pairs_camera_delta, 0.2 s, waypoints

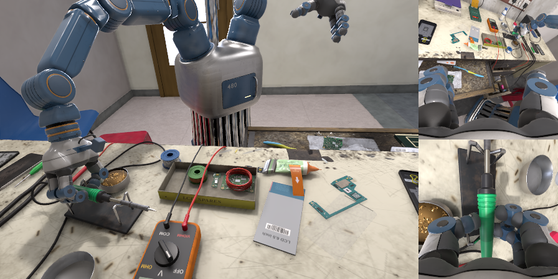R -266 111 479, 25 96 14, -35 22 -91, 16, tips 0 -21 108, 16 18 109, -15 17 108. L 324 -347 665, -49 83 -27, -87 -48 9, 115, tips 0 72 116, 15 -71 117, -15 -71 117. Camera 449, -8 -84 -53

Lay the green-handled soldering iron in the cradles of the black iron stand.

R: position x=+0 y=+1 z=+1 rotation rx=+0.2 ry=-0.2 rz=+0.0 grip=-14 thumb thumb_x=+0 thumb_y=+0 thumb_z=+1 index index_x=+0 index_y=-1 index_z=+0 middle middle_x=+0 middle_y=-1 middle_z=+0 | L: position x=+0 y=+0 z=+0
